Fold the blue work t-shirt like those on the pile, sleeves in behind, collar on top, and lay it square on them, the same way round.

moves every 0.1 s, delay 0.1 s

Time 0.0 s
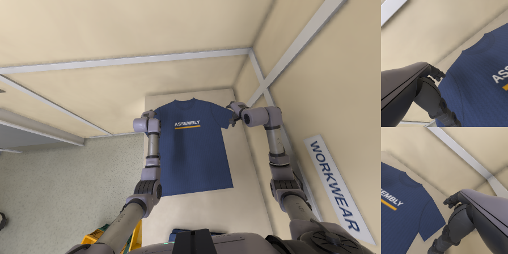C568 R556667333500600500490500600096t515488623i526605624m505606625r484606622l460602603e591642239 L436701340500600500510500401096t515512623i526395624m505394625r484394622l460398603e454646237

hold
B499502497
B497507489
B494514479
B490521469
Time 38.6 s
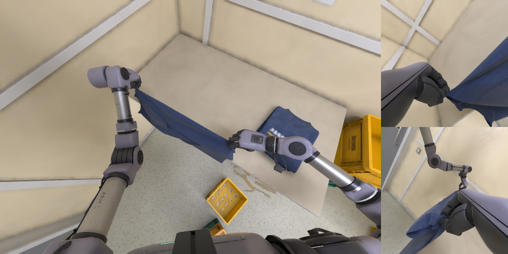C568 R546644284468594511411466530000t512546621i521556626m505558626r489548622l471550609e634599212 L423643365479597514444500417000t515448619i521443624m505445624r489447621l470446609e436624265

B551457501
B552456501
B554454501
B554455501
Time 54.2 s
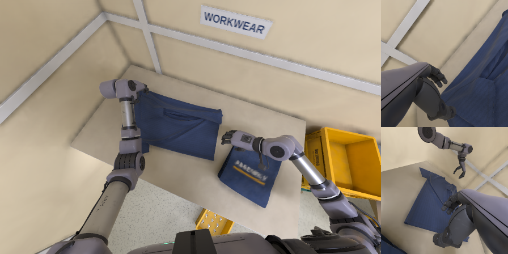C568 R546661288486599508413484547056t515511624i524582625m505582625r486583622l464583609e623621212 L425660359487599508451501413056t515489624i524418625m505417625r486417622l464417610e439629263

R485508497499498498500 L487507458498490497500t500499500
R485508497499498498500t500501500r500499500 L486508458498489498500m500501500
R486509496499498498500i500499500 L486509459498489498500
R487509497499498498500t500501500m500499500l500499500 L487509461498490497500t500499500i500501500r500501500
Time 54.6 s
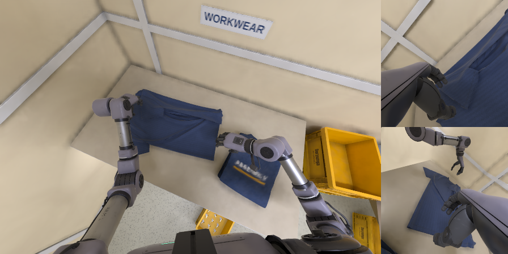C568 R540665286489599506412487545055t515512624i524582625m505582625r486582622l465582609e613633210 L419663340489599505465501406055t515488624i524418625m505419625r486418622l465418610e435642246

R488510497499498499500t500505500i500498500 L488509464499490497500t500495500i500503500m500501500l500501500
R489510497499498499500t500501500i500499500m500499500r500499500l500499500 L488510465499490497500t500499500i500501500r500501500l500500499
R491511496499498498500 L489511465499490497500l500501500
R491511497500498498500t500499500i500499500m500499500r500499500l500499500 L489510467499490498500t500501500i500501500m500501500r500501500l500501500
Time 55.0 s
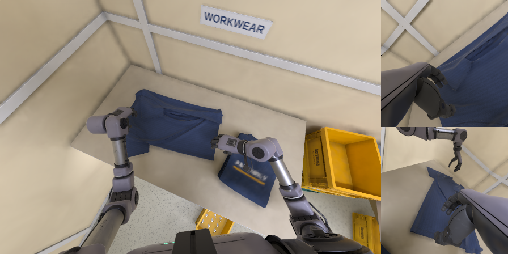C568 R534670284491600504410490542052t515514624i524580626m505581625r486581622l465581609e600641208 L413667323494600502482501402052t515486624i524420625m505419625r486419622l465418609e429649226

R491512498500498498500 L489511467499491498500i500501500
R492512498499499498500t500501500m500499500r500499500l500499500 L489512468500492498500i500501500r500501500l500501500
R492512498499499499500m500499500 L490514470500493499500t500499500l500501500
R493513498499499499500i500499500m500499500r500499500l500499500 L491515470500494499500m500501500r500501500l500501500
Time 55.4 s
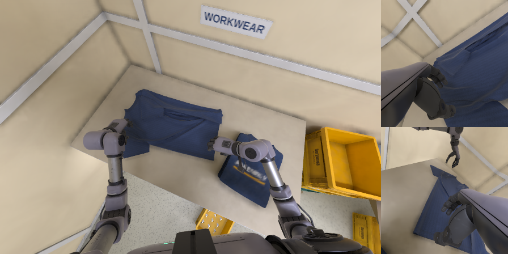C568 R531674284493600503409493540051t515514624i523580626m505580625r486580622l465580609e594645207 L409672310496600502493501400051t515487624i523421625m505420625r486420622l465420609e424651213

R494514497499499498500t500504500i500497500r500499500 L491516472500494498500t500496500i500502500
R493515497t500501500i500499500m500499500r500499500l500499500 L491518472500493498500t500499500i500501500m500501500r500502500l500501500
R494515498500499498500t500505500i500497500m500498500r500499500 L491519473501493499500t500496500i500502500m500502500
R495516498t500499500i500500499r500499500l500499500 L492520474501493499500t499500500i500501500m500501500l500501500
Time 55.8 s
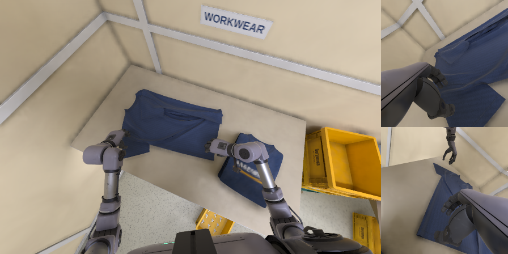C568 R528681282495600502408495539047t515516624i523578626m505579625r486579622l465579609e587648205 L405679298498600502504502400048t515484624i523422625m505421625r486421622l465421609e418650197

R496516498500499499500t500499500i500500499m500499500r500499500 L493520477500493498500
R497515499499499499500i500501500 L493519478500494499500t500501500
R498509500 L495512486501496500500
R499503500500500499500 L499504496
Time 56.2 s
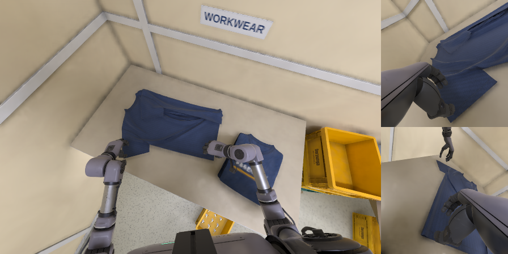C568 R527688282497600501407497538047t515516624i523578625m505578625r486578622l465579609e581650203 L402688287499600503513503401046t515484624i523423625m505422625r486422622l465421609e415646182

R500500501 L500500501500500500500
L500500501
hold
hold
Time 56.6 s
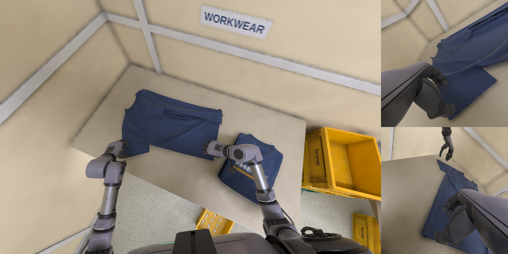C568 R527688282498600501407498538047t515516624i523578625m505578625r486578622l465579609e580650202 L402688288499600503513503401046t515484624i523423625m505422625r486422622l465421609e415647182

R499507500500499500500 L502507500500499500500
R497514500 L503514500500498500500
R496516500500499500500 L504516500500498500500
R497514501500498500500 L503514501500498500500
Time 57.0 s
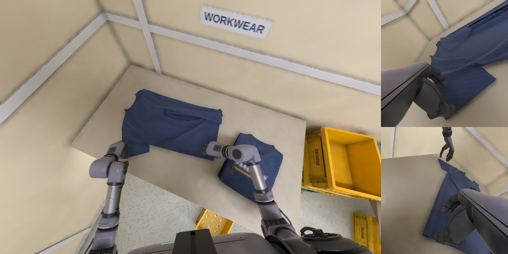C568 R526692282498600501407498537047t515516624i523578625m505578625r486578622l465579609e578651202 L403693288499600502516503401046t515484624i523423625m505422625r486422622l465421609e419648182

R497511501 L502511501500498500500
R499509500501499500500 L502510501500498500500
R500508499 L501508500500498500500
R500506500 L501506500
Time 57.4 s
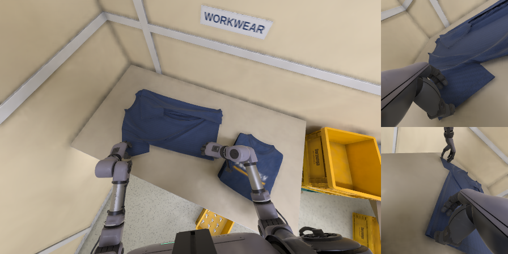C568 R525697282498600501406497535047t515516624i523578625m505578625r486578622l465579609e576651202 L404697288499600502518502402046t515484624i523423625m505422625r486422622l465421609e423649183

R499505501 L500505500
R499504500 L499504500
R500503500 L500503500
R500503500 L500503500
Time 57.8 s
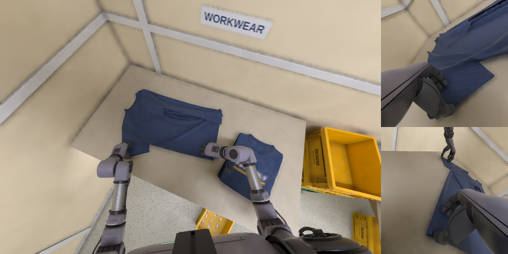C568 R525698282498600501406497535047t515515624i523578625m505578625r486578622l465579609e575651201 L404698288499600502519502402046t515484624i523423625m505422625r486422622l465421609e424650183

Li500499500
hold
R501503499t499502500
Rt500503500i500498500m500498500r500497500l501497500 Lr500503500l501503500
Rt501515498i499493499m500496499r501494500l501494500 Lt501487498i499506499m500503499r501506500l501506500
R500503500t502530493i499485497m500492498 Lt502473494i499513498m500507499l501506500
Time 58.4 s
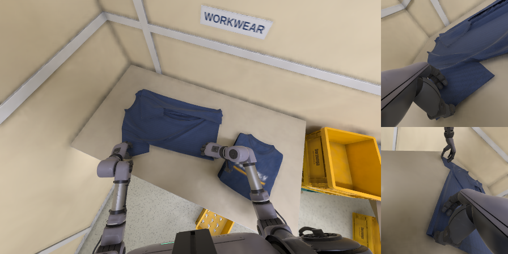C568 R525698282498600501406498535047t515515624i523577625m505577625r486578622l465578609e575651201 L404698288499600502519502402047t515485624i523423625m505423625r486422622l465422609e424650183

Rt503539488i499481496m500490498r500496500l501496500 Lt503463489i499518496m500510498r500504500
Rt503533488i499483496m500489498r500495500l501495500 Lt503467487i498519495m500512497r500505500l501504500
Rt501512496i499490498m500491499r501492500l502493500 Lt501486495i499512497m500509498r501507500l501507500
Rt500499502i500494499m500495500r501491500l502492500 Lt500501502i499506499m500505500r501508500l502508500
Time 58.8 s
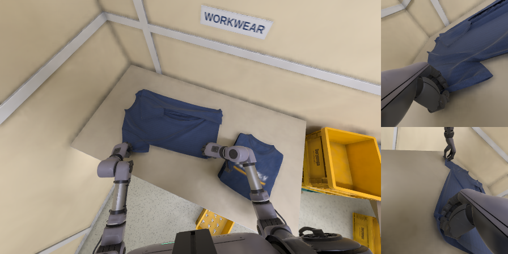C568 R525699282498600501406497535000t517549616i522561623m505566623r487571622l467571609e575651201 L404699288499600502519503402002t517452616i522437623m505433623r487429622l467428609e424650183

Rt499492504i500496500m500498501r501492500l502493500 Lt500508505i500504500m500502501r501506500l501506500
Rt499491505i500497500m500500501l501495500 Lt499509504i500503500m500501501r500505499l501504500
Rt499489504i500501500m500502501r500501500l500500501 Lt499510504i500499501m500499501r500500499l500499500
Rt499486504i501507501m500506501r499506500l499506500 Lt499513504i501494502m500495502r500495500l499495500
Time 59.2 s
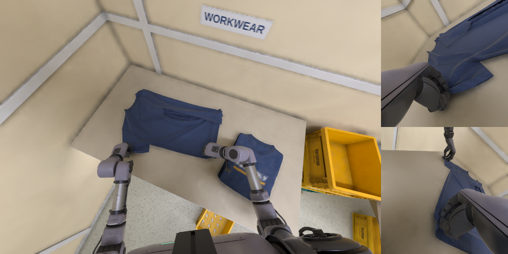C568 R525699282497600501406497535004t516541621i522560624m505562624r488561622l469562609e575651201 L404699288499600503519503402007t516460621i522439623m505436624r488438622l469437609e424650183

Rt499483504i501510502m500508502r499509500l498507500 Lt499515504i501491502m500493502r499492500l498492500
Rt499484503i501510502m500508502r499507500l499507499 Lt499512502i501490502r499493500
Rt499485502i501508501m500506501 Lt499510501i501491501m500494501
Rt499486502 Lt500509501i501493501m500495501
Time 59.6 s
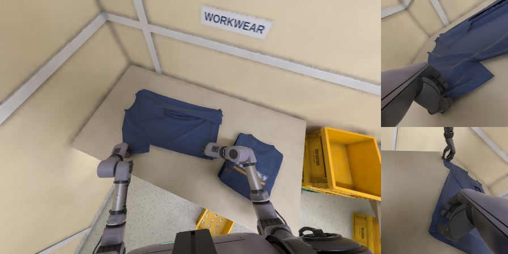C568 R525698282497600502406497535024t516530623i522569625m505570625r487570622l467570609e575651201 L404699288499600503519503402026t515472624i522432625m505431625r487430622l467429609e424650183

Rt499486501i500503500l500501500
Rt500494501i500500501m500499500r500498500l500498500 Lt500502500i500499500m500500501r500502500l500502500
Rt500502500i500498500m500499500r500497500l501497500 Lt500495500i500502500m500501500r500505500l501504500
Rt501518496i499490498m500495499r500497500 Lt501486497i499507499m500503499r501506500l501505500
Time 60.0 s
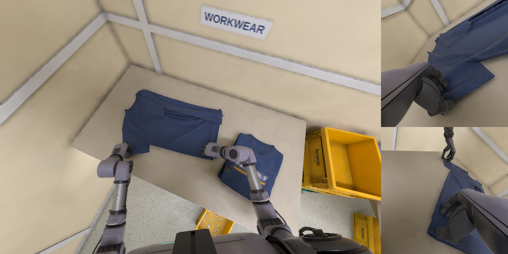C568 R525698282498600501406497535032t515525623i523572625m505572625r487570622l467571609e575651201 L404698288499600503519503402031t515476624i523429625m505429625r487429621l467429609e424650183

Rt503533488i499482495m500491497r500498500 Lt502477493i499512497m500506498
Rt505539482i498479493m500488496r500498500l500498500 Lt503468488i499516495m500509497
Rt504526487i499484495m500490497r500496500l501496500 Lt503475489i499516495m500509498r500502500l500502500
Rt502510495i499489496m500494499r500495500l501495500 Lt502487494i499510497r500503500l501503500
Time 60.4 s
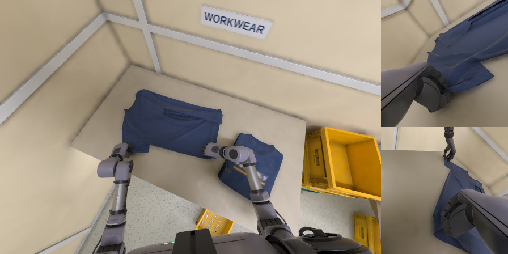C568 R525699282498600501406497535000t516552616i522561623m505562622r487566622l468567609e575651201 L404699288499600503519503402002t516454618i522438623m505436623r488435621l468434609e424650183

Rt501504499i499491497m500496500r500495500l501495500 Lt502487494i499512496m500506499r500503500l501503500
R499501500t501501501i499492498r500496500l501496500 Lt502488495i499512497r500503500l501503500
Rm500497500r500497500 Lt502485493i499514496m500506498r500503500l501503500
Rt501503500r500497500l501498500 Lt503481490i499517495m500508498r500503500
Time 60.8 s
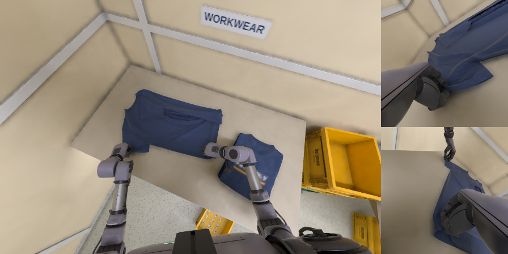C568 R525699282498600501406497535000t516551617i522559623m505560623r488561622l469562609e575651201 L404699288499600503519503402001t516454619i522438624m505437624r488438622l469437609e424650183

R501500499t501507497i499493498m500497500r500497500l501497500 Lt503477487i498519493m500509497r500503500l500502500
Rt502512494i499490497m500495499 Lt504474484i498521491m500510496l500502500
Rr500498500 Lt504473484i498522491m500511496r500502500
Rt503515492i499488495m500494498r500498500l500499500 Lr500502500l500502500
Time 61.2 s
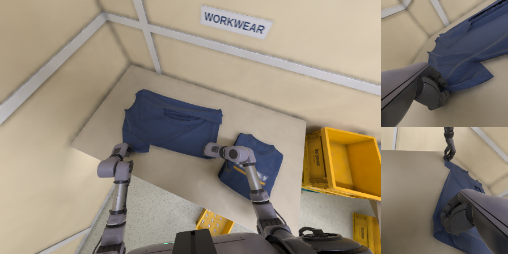C568 R525699282498600501406497535000t516551619i521557624m505558624r488558622l470558609e575651201 L404699288499600503519503402000t516453619i522438625m505439624r488441622l469441609e424650183

Rt504522487i499483493m500492497l500499500 Lt504472483i498523491m500511496r500502500
Rt505522486i499482492m500492497r500498499l500498500 Li498524490r500502500l500502500
Rt505523485i498481491m500491496 Lt505472482m500512495r500502500
Rt506523484i498480491r500498500l500498500 Lt505471482
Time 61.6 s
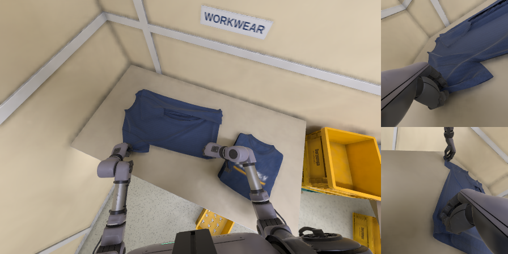C568 R525699282498600501406497535000t515554618i521557624m505556623r488556622l470556609e575651201 L404698288499600503519503402000t516452620i522438625m505440624r488444622l470443609e424650183

Rm500490496r500498500 Li498525490l500501500
Rt500487507i500501502m500500502r500497500l500498500 Lr500501500
Rt500490507i500499501m500498502r500495500l501496500 Li498525489m500512495r500502500l500501500
Ri500497500m500497501r500495500l501496500 Lt505470481i498525489m500513495l500501500
Rt500498502i500495500m500495500r501494500l501495500
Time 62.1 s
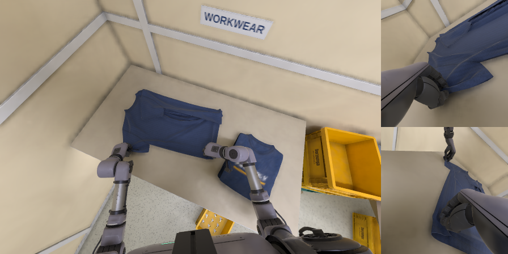C568 R525698282497600501406497535000t515546623i521557625m505556625r489552622l471553609e575651201 L404698288499600503519503402000t516452620i522439626m505440625r489445622l470444609e424650183

R500502499t500501501m500495500l501496500 Li498526489l500501500
Ri499494499m500494499 Lr500501499
R501503499i499493499m500493499 Lm500513494
Lt506469480i498526488r500502500l500501500
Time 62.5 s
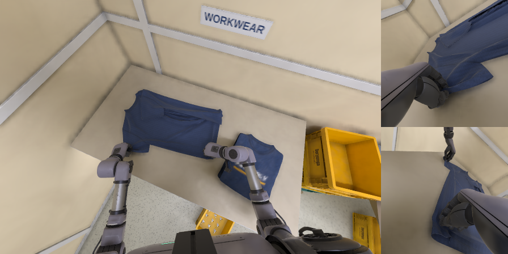C568 R524698282497600502406497535000t514545625i521554626m505551626r489547622l472548609e575651201 L404698288499600503519503402000t515452620i522439626m505440625r489446622l470445609e424650183

Rt501508498m500497499 L500503498
Rt504526489i499485493m500493495 Lm500513494r500501500
Rt507541477i498477488m500488493
Rt508545471i498473485m500486492
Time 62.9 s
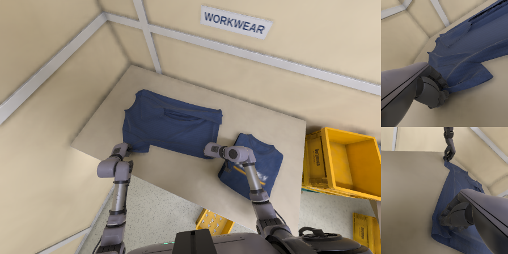C568 R524698282497600502406497535000t514549624i521554626m505551626r489547622l472548609e575651201 L404698288499600503519503402000t516452620i522439626m505440625r489447622l470446609e424650183

hold
Rt509541473i498472486
hold
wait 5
R501497499t509540474i498473486
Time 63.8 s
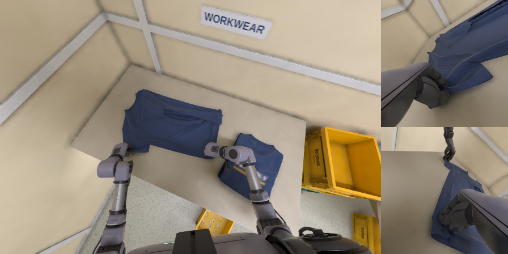C568 R524698282497600502406497535000t513551623i521553626m505551626r489547622l472548609e575651201 L404698288499600503519503402000t516452620i522439626m505440625r489447622l470446609e424650183

R501492499t507532481i498477489m500488494r500501500l500501500
R501491499t504510494i499490495m500496497r500504500l499505500
R500492500t502496501i500495499m500498499r500503500l499503500
R500494500t501491501i500500499m500502499r499506500l499505500
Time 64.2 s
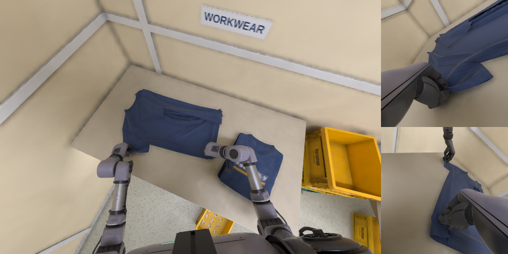C568 R525695282498600501406497535000t514549623i521554626m505551626r489549622l471551609e576651202 L404698288499600503519503402000t516452620i522439626m505440625r489447622l470446609e424650183

R500495500499499500500t501495501i500497499m500500499r500502500l500502500
R501497499t500494500i500503500m500504500r500504500l499504500
R501498499500499500500t501499500i500504501m500501500r500501500l500501500
R501498499t501497500i501505500m500504501r500504500l499503500
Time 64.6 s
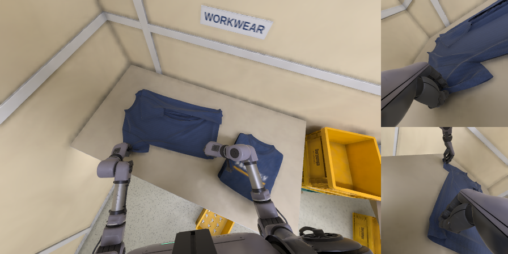C568 R525693282498600501406498534000t514541625i521551626m505552625r489553622l470554609e576651203 L404698288499600503519503402000t516452620i522439626m505440625r489447622l470446609e424650183

R501497499t501500500i500503500m500500501r500500499l500501500
R502498500t501497500i501507501m500503500r500503500l499503500
R502499499500499500500t501501500i500505501m500499500r500499500l500499500
R502499499t500497500i501509501m500503500r500503500l499503500
